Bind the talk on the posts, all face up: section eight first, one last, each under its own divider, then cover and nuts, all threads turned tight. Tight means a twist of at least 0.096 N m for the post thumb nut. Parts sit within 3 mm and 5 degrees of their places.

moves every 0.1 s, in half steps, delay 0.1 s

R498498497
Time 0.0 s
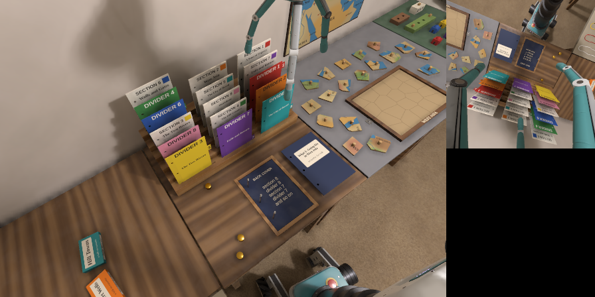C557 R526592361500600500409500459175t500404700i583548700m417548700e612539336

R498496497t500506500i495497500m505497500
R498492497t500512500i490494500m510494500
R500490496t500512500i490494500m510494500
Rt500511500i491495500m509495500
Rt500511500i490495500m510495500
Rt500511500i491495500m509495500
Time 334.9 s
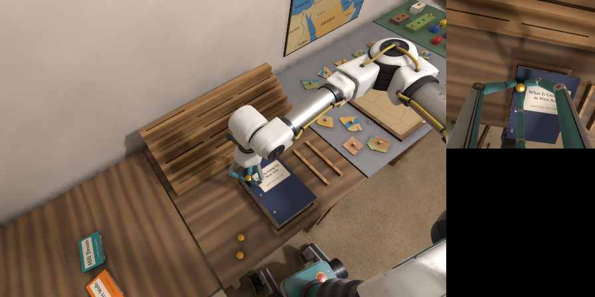C557 R505694342500600500597500524020t500484700i514508700m485508699e590608372

Rt500501500i499499500m501500500
Rt500508497i491495496m508495496
Rt500515495i484491493m516491493
R500500496500510500500t500518493i479488490m520488491
R500498496500554500500t500516494i480488491
R501500497500600500500t500513496i483490493m516490494
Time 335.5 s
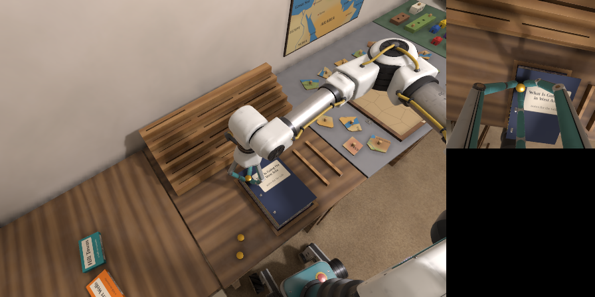C557 R505694342500600500598500522016t500486699i512507699m488508699e590609372

R501500497500636500500m515490494e503508501
R501500497500650500500
R499500498500654500500
R499500498500656500500t500515495i480490492m517489493
R499500498500656500500t500516494i479489491m518488492e502514499
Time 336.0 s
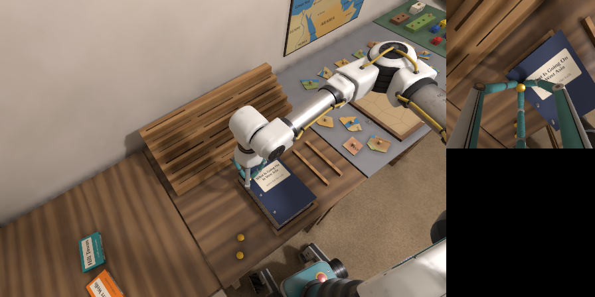C557 R505694342500600500574500432016t500486699i512507699m488508699e591610373

R499500498500656500500
R498498497500656500500t500515495
R498498497500654500500
R499500498500654500500e502514499
R499500498500656500500
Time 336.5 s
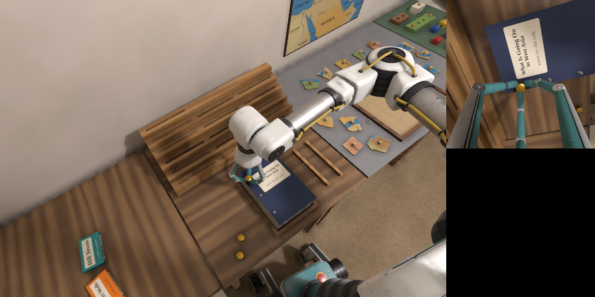C557 R505694342500600500472500404016t500486698i512507699m487508699e591614372

R499498498500656500500
R499498498500656500500
R499500498500656500500e504516500
R499500498500656500500
R499498498500656500500
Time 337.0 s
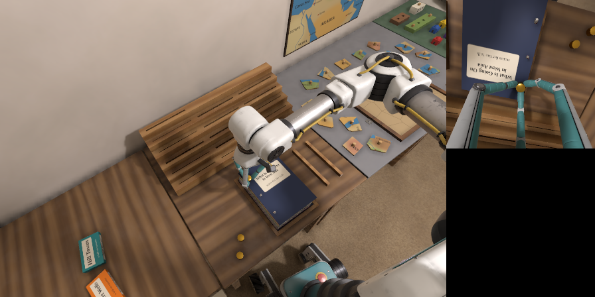C557 R505694342500600500401500484016t500486698i512507699m487508699e591617372

R499500498500654500500
R499500498500654500500
R499500498500656500500e503522498
R499500498500656500500
R501500497500656500500
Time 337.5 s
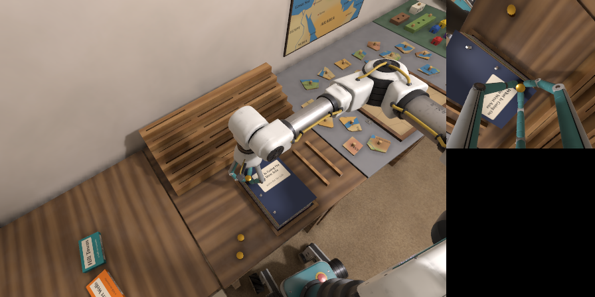C557 R505694342500600500442500581016t500486699i512507699m487508699e592622371

R501500497502654499500
R501498497502654499500
R501500497500648500500e501524495
R501500497500634500500
R501500497500592500500
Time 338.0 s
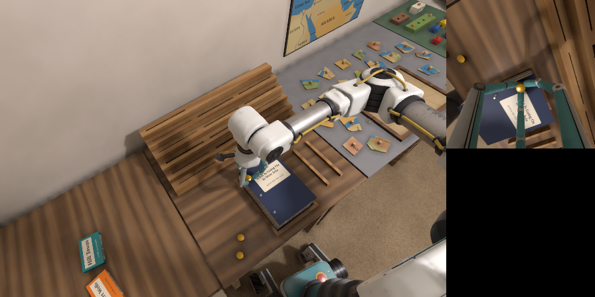C557 R505694342500600500545500589016t500486699i512507699m488508699e592627370

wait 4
Rt500514496i480489491m517488493
Rt500507498i490495496m508494497
Rt500500499i500500501m500501500
Rt500499500i501500500m499501500
Rt500499500i501501500m499501500
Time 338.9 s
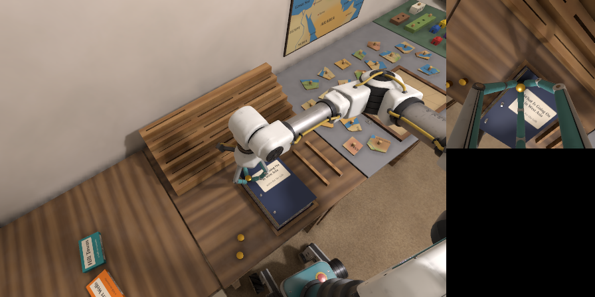C557 R505694342500600500570500572019t500484699i514508700m487509699e592629370

Rt500498500i501501499m498501500
R499498498t500498500i501501500m498501500
Ri501501500
hold
R499496498500470500500t500499500i502501500m499500500
R499496498500424500500i502501500
R499496498500382500500t500498501m498500501e501476506
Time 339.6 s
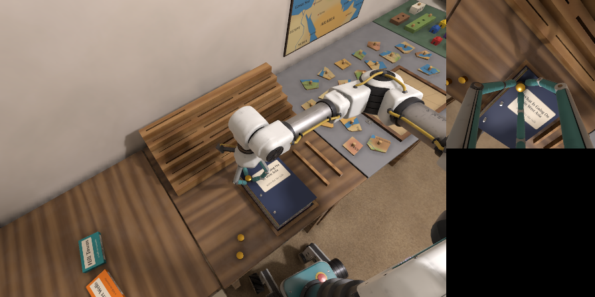C557 R505694342500600500564500577025t500481699i517509699m484510699e592629370

R499498498500360500500
R499498498500352500500
R499498498500348500500
R498498497500348500500e500474504
R500498496500348500500
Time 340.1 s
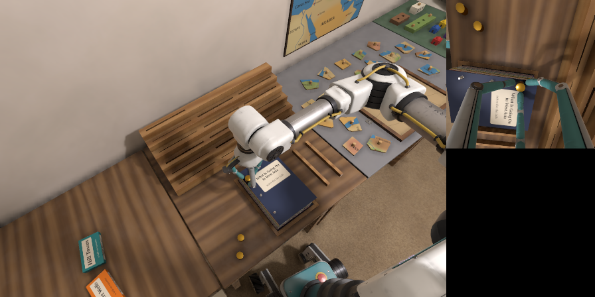C557 R505694342500600500469500595028t500479700i518510699m482510700e592624371

R499498498500350500500
R499498498500350500500
R499498498500350500500e499480503
R499498498500348500500
R501498497500348500500
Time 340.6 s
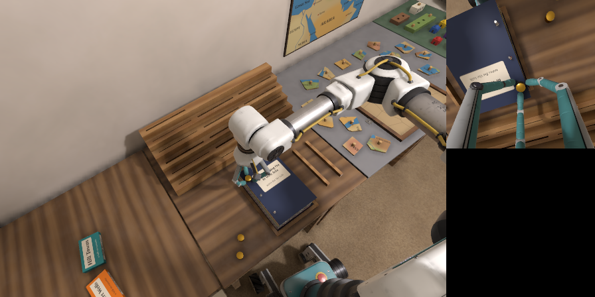C557 R505694342500600500404500528028t500479700i518510699m482510700e592620372

R501498497502348499500e499478503
R499498498500348500500
R498498497500350500500t500501500i499500500m501500500
R498500497500380500500t500506500i496498500m505498500
R499498498500426500500
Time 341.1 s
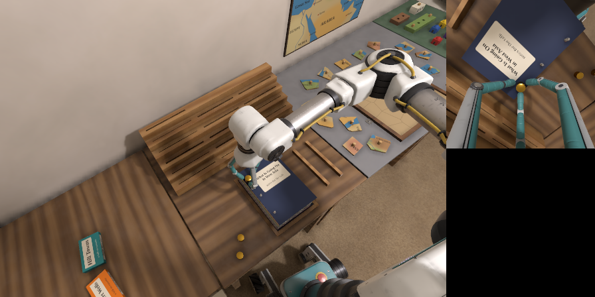C557 R505694342500600500431500428028t500480700i518510699m482510700e591615372

Rt500506500i496498500m505497500
Rt500501500i496498500m501499500
Rt500503499i498498499m503498499
Rt500509496i490494496m512494495
Rt500515494i484490493m519490492
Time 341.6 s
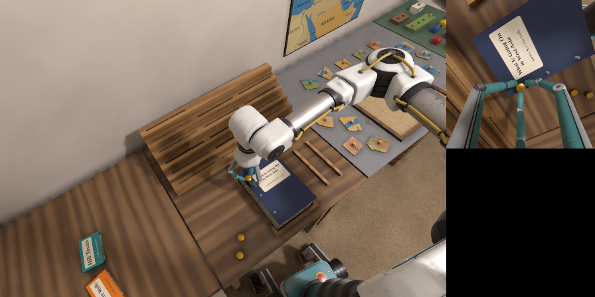C557 R505694342500600500457500410019t500485700i514508700m486508700e591615372

Rt500512496i486491494m516491494
R498498497502530499500i486491494
R498498497502578499500e500504500
R498500497500622500500
R500500496500644500500
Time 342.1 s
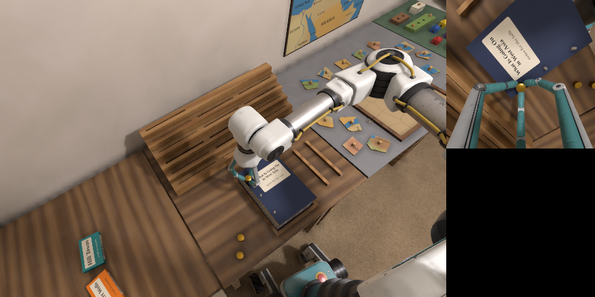C557 R505694342500600500444500417017t500486699i514507699m488508699e591615372

R501498497500652500500i484494494m513490494
R501498497500654500500e503518498
R498498497500634500500t500512496i483494494m514489494
R499498498500598500500t500514495i481492493m516488493
R499500498500568500500t500512496i483494494m514489494
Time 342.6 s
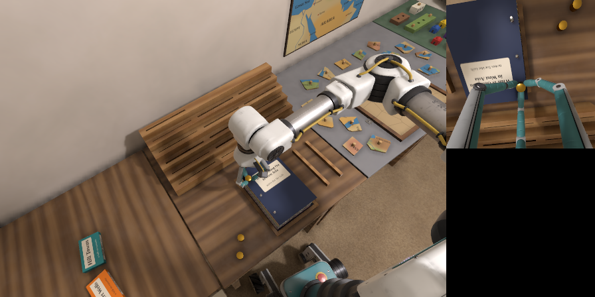C557 R505694342500600500401500515016t500486699i513507699m488508699e591618372

R499498498500550500500i484494494m513490494
R499498498500544500500
R499498498502542499500
R499498498502542499500
R499498498501542502500
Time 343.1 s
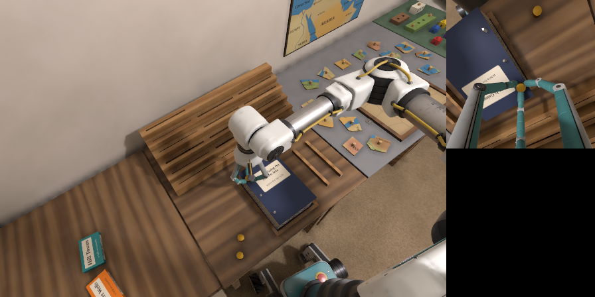C557 R505694342500600500412500547016t500486699i513507699m488508699e592620372

R499498498501542502500
R499498498500542500500e503502501
R499498498500542500500
R499498498500542500500
R499498498500542500500
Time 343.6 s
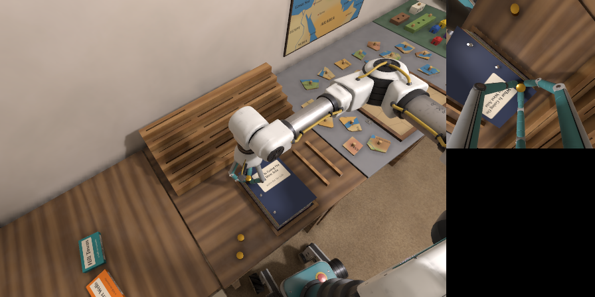C557 R505694342500600500432500573016t500486699i513507699m488508699e592621371

R499498498500542500500
R499498498500542500500i483495494m512488494
R499498498500542500500t500513496i481494494m514487494
R499498498502542499500t500515495i479494492m516485492
R499498498502542499500t500516494i476493491m518484491
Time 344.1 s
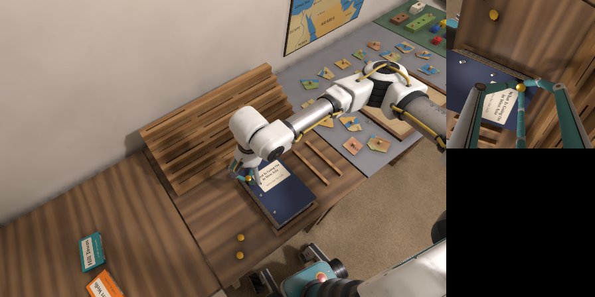C557 R505694342500600500457500590016t500486699i514506699m489508699e592623371

R499498498500536500500m517484492
R499498498500528500500m516483492
R499498498500520500500i476494491
R499498498500516500500
R499498498500498500500i475496491m515482492
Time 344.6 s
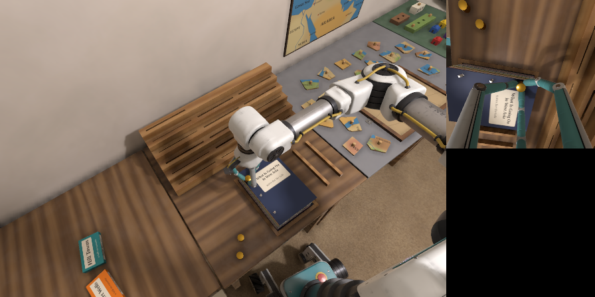C557 R505694342500600500477500597016t500486699i514505699m489509699e592624371

hold
hold
Ri474496491m515481492
hold
hold
R499498498500496500500
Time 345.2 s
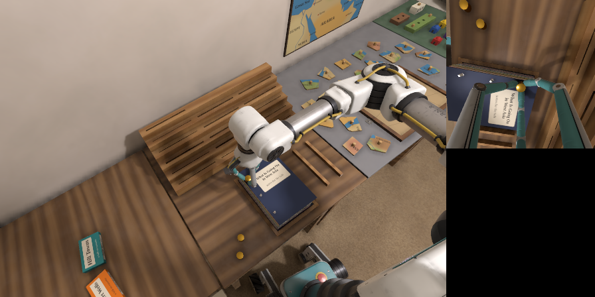C557 R505694342500600500475500597016t500486699i514506699m489508699e592624371

R499498498500490500500t501516495i474496491m515480492
R499498498500486500500
R499498498500484500500t501513496i481495493m514486493
Rt500505499i493498498m505495498
Rt500499500i501500500m500501500
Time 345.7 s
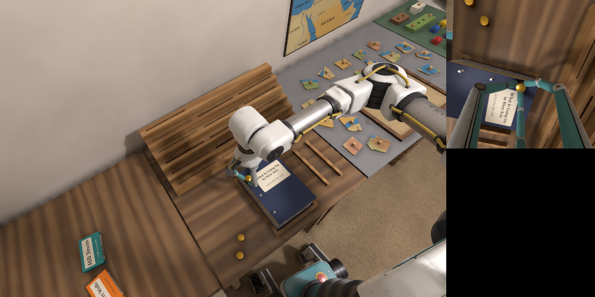C557 R505694342500600500467500594016t500486699i513507699m488507699e592624371

R501498497502498499500i501500500m500501500
Rt500499500i501501500m499501500
Rt500498500i501501500m498501500
R499500498500500500500t500495500i504503500m495503500
Rt500495500i504503500m495502500
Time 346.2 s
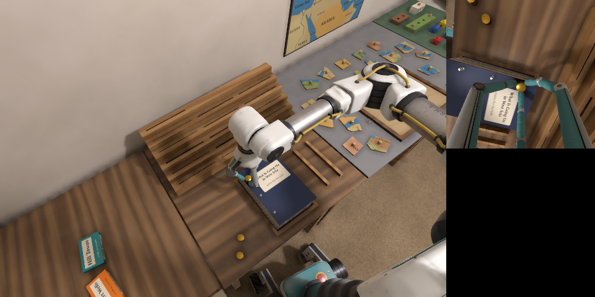C557 R505694342500600500466500594022t500483699i516508699m486510700e592624371

hold
Rt500498500m498500500
Rt500499500i500501500
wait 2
R500476496t500497500i502502500m497501500
R499458494500496500500
R495450484500470500500i502501500m498501500
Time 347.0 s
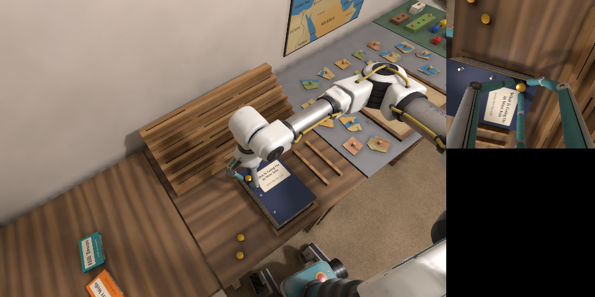C557 R505694342500600500466500594034t500477700i520512700m480511700e592624371

R494458473500442500500
R491472461500410500500
R490484455500390500500e477478497
R490492450500378500500
R489494449500374500500
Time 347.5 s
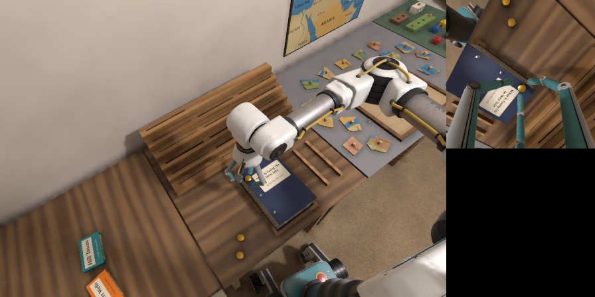C557 R504686337500600500429500571038t500475700i522513700m478512700e589619371

R489496449500374500500
R489494449500374500500
R489496449502374499500
R489496449500374500500
R490502450500374500500
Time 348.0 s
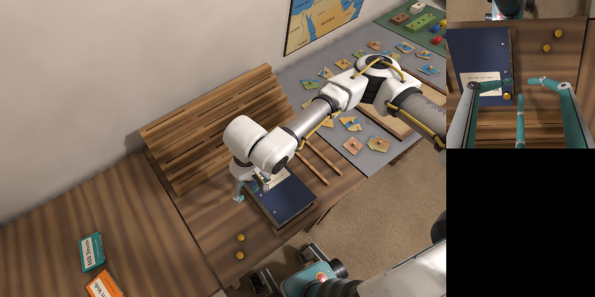C557 R502686327500600500401500488038t500475700i522513700m478512700e583616369

R489508453500372500500e472494488
R490516455500372500500e472492488
R490520455500372500500
R492522454500374500500
R490524455500374500500
